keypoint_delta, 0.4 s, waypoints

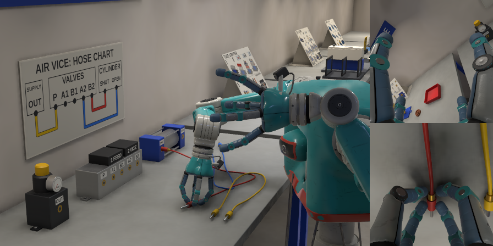R 26 608 1515, -17 97 -17, 5 -16 -99, 21, tips 0 -16 123, 18 0 123, 0 18 123, -17 0 124. L 72 238 1047, -97 7 24, 25 4 97, 126, tips 0 73 123, 73 0 123, 0 -73 123, -73 0 123. Base. Camera 623, 0 24 97, 100 0 0

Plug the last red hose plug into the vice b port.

R500502500501498481499504518t500502500i494500500m500499499r502500499 L499500500 B500500500
